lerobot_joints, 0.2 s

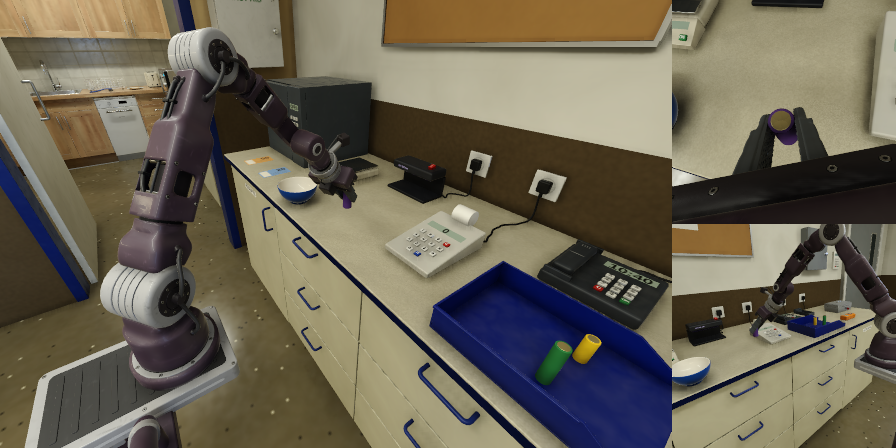R joints -38 32 -10 105 19 1 -12, 610 220 140, 62 27 -74, 41 -91 1, 25. Camera 160 -386 509, 48 71 -53, 83 -56 0
{"j1.pos": -37.7, "j2.pos": 31.6, "j3.pos": -10.2, "j4.pos": 105.5, "j5.pos": 18.5, "j6.pos": 1.4, "j7.pos": -11.5, "grip.pos": 23}

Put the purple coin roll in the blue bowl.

{"j1.pos": -44.1, "j2.pos": 34.3, "j3.pos": -11.6, "j4.pos": 100.4, "j5.pos": 17.9, "j6.pos": 3.8, "j7.pos": -9.7, "grip.pos": 0}
